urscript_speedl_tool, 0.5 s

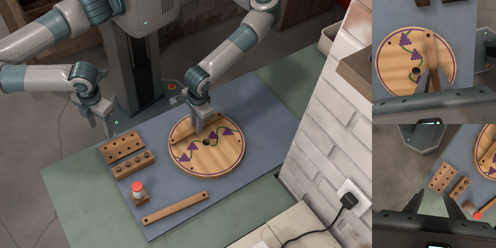R -290 1033 714, 0 100 0, 85 0 -53, 64. L 33 1132 791, 0 100 0, -55 0 84, 25. Base. Camera 1966, 0 81 58, 100 1 0

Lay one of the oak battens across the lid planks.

speedl(in_tool([0.032, 0.108, 0.048, 0.00, 0.00, 0.06]), a=5) # right
rq_move(135) # right
speedl(in_tool([-0.002, 0.000, 0.005, -0.01, 0.01, 0.01]), a=5) # left
rq_move(182) # left
set_base([0.000, 0.000, 0.000])
